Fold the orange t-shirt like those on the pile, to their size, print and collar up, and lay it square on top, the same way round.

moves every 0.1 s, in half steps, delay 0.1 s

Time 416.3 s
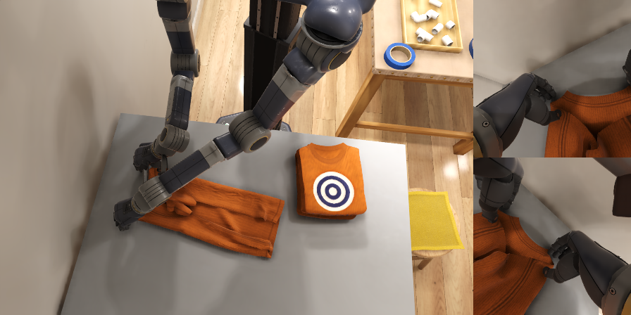C568 R425774352500600500400500503026t515525625i521565626m504566626r488568622l472571609e455733430 L415774314500600500598500520028t515475624i521432625m504432625r488433622l472430609e506715357

Rt500506500i500493500m500494500r500495500l500495500 L502506502i500504500m500504500r500506500l500505500
R498504502t500506499i500493499m500494499r500495500l500495500 Lt501496500i500504500m500504500r500506500l501505500
Rt500507499i500492499m500494499r500495500l500495500 Li500504500m500504500r500506500l501506500
Ri500493500m500494500r500495500l500495500 Lt501496500i500504500m500504500r500506500l500505500
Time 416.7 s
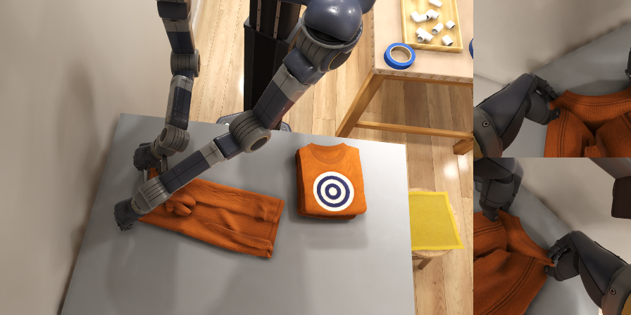C568 R424774352500600500400501503013t515529625i521557625m504559625r488562622l472564609e455733429 L415774314500600500598500520021t515473624i521437625m504437625r488440622l473437609e506715357

Rt500505500i500495500r500495500l500494500 Lt500495500i500504500m500504500r500506500l500505500
R500504502t500505500i500494499m500495500r500495500l500494500 Lt500495500i500504500m500504500r500506500l500505500
Rt500506500i500494499m500494500r500495500l500494500 Lt500494500i500505500m500504500r500506500l500505500
Rt500502499i500495499m500494499r500495500l501494500 Lt501494500i500505500m500505500r500506499l500505500
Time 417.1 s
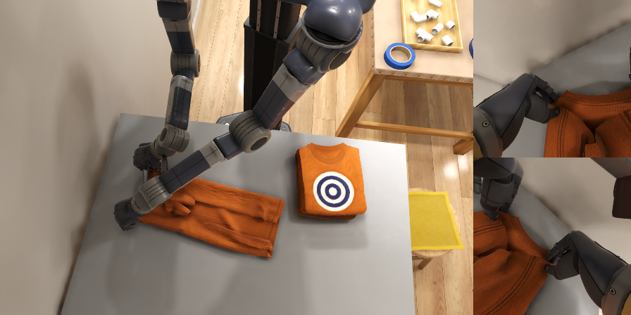C568 R424773352500600500400500503005t515532625i521550625m504554626r488555622l472557609e455733429 L415774314500600500598500520013t514470625i521442625m504442625r488448622l472443609e506715357

Rm500493499r500495500l501494500 Lt501493500i500505500m500505500r500505499l500505500
Rt501512497i500497499m500497498r500493500l500494500 Lt501492499i500505500m500505500l500506500
Rt503530489i499489495m500494496 Lt501496499i500505500m500505500
Rt506543479i498481490m501491494 L502506502i500506499m500505500
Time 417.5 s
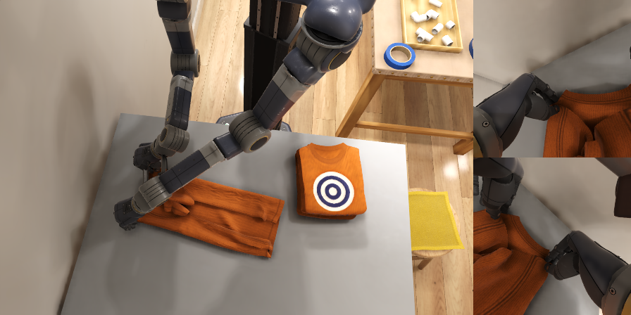C568 R424774352500600500400500503000t515536624i522548625m504549625r487548622l472550610e455733429 L415774314500600500598500520003t514465625i521447626m504447626r488453621l472450609e506715357

R500504502t507544474i496477487m501489493 Li500506499m500505500
R500504502t507542475m501488494 Lt501490497m500502498
Rm500486493 Lt503473489i498513494m500506496
Lt506458478i497521489m501511493
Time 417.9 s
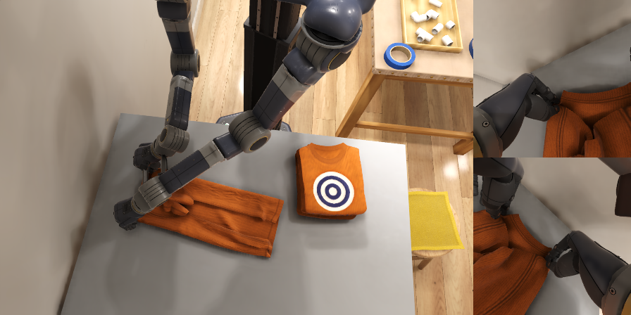C568 R424774352500600500400500503000t514540623i522548625m507552626r488547622l472549610e455733429 L414774314500600500598500520000t514465624i521451625m504450625r488453621l472451609e506715357

R502506502i496476487 Lt507454473i497524487m501512493
hold
L502506502
Rm501484492 Lt509457474m502513493
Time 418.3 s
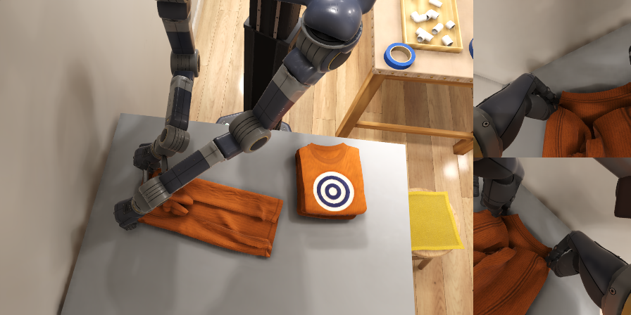C568 R424774351500600499400500503000t513541623i521546624m505552626r488547622l472549610e455733429 L414774314500600500598500520000t512460623i521452625m502449625r488453621l472451609e506715357

Lt509458475
hold
Rt509539476i496478487 L504506502m504515493
hold
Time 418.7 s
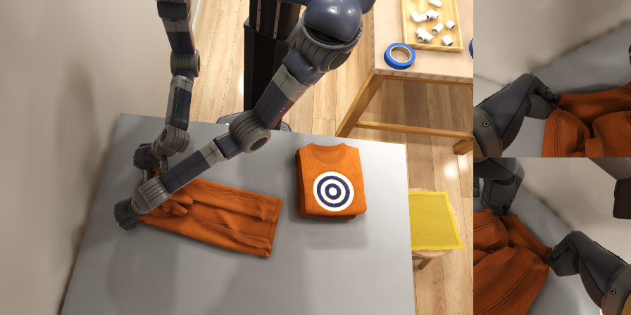C568 R424774351500600499400500503000t512545622i521543623m502552627r488547622l472549610e455733429 L414774314500600500598500520000t512458623i521453624m502448626r488453621l472451609e506715357

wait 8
R500504504
L502508502
R500506504
hold
hold
R498504504 L502506502
R498502504 L502504502
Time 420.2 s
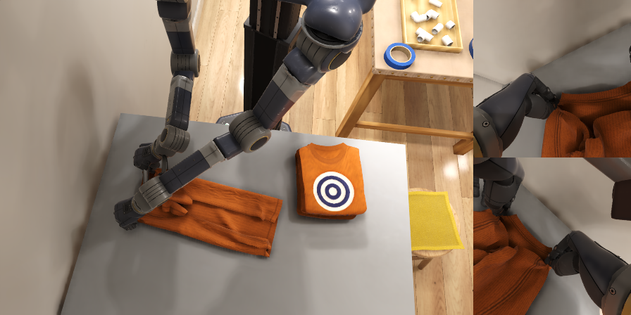C568 R425774351500600500400500502000t512545622i521543623m502553627r488547622l472549610e455733429 L414774314500600499598500520000t512458623i521453624m504447626r488453621l472451609e506715357

R496498504 L500500502
R496494506500500502500m504483491 L498496504502500502500
R494490506 L494490504
R494484504502500502500 L494484504500500502500
